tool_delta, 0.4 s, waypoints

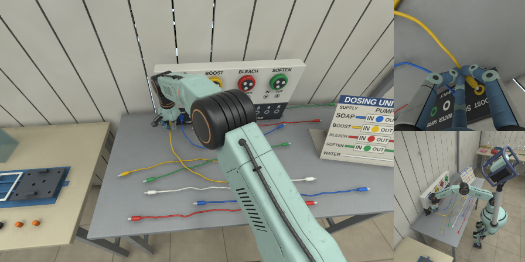R -118 608 557, -1 100 9, -46 -8 88, 0, tips 0 -4 147, 11 6 146, -5 5 148. Base. Head -6 49. Camera 676, 0 75 66, 100 0 0

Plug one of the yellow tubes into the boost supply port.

R495506503500500500517t500519488i479488486m525484481 B499500500
